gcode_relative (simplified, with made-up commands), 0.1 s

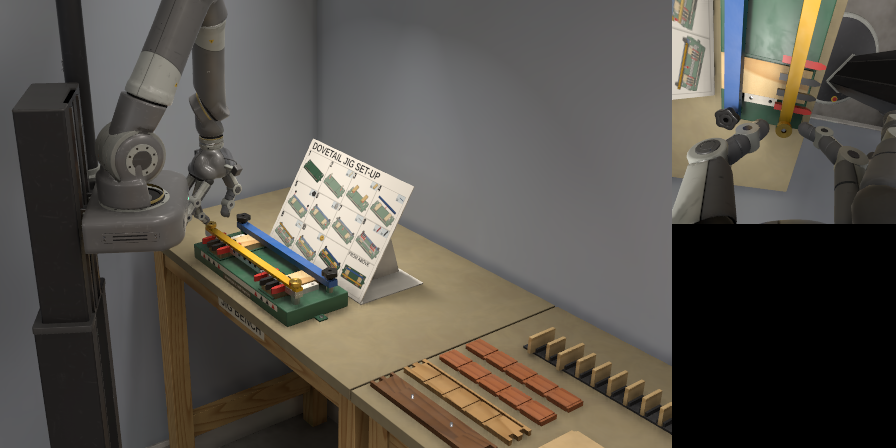R 216 308 131, 0 0 -100, -78 -62 0, 39, tips 0 -32 175, 30 124 157, 0 30 178, -30 124 157. Base. Camera 299 -1865 1053, 9 91 -40, 99 -10 0

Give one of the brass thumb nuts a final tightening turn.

G91 G1 X-4.5 Y4.1 Z-1.9 A-0.3 B-0.2 C6.4 S38.8
